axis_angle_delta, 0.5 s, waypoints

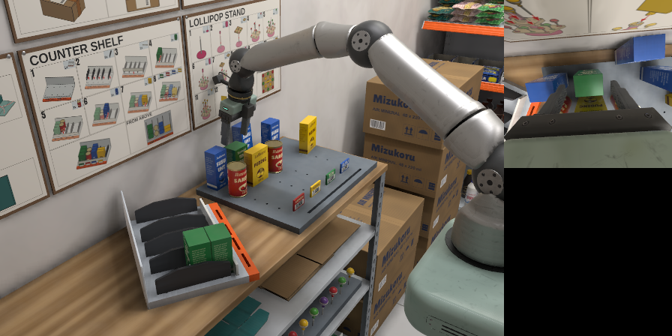R 760 -81 145, 20 0 -98, 1 -100 0, 78. Base. Camera -77 885 688, 56 -69 -45, -79 -61 -3

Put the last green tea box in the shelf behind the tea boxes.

position: 0.1 0.0 -4.3; rotation: -0.07 -0.82 -0.57 0.5
